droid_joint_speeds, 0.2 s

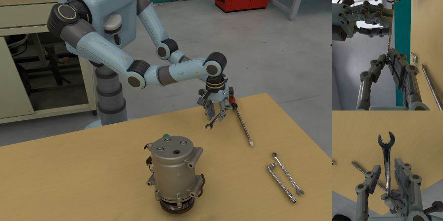R joints 57 -10 65 -7 -109 -78, 658 -152 113, 15 0 -99, -98 13 -15, 29. L joints 40 -10 47 97 -59 -22, 671 -62 109, 44 -88 15, 19 -8 -98, 5. Torso joints 351. Camera 851 -938 824, -35 67 -65, 88 47 1

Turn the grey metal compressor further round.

[0.08, -0.01, 0.11, -0.01, -0.19, -0.01, 0.73, 0.00, 0.00, 0.01, 0.00, 0.00, 0.00, 1.00, 0.000]
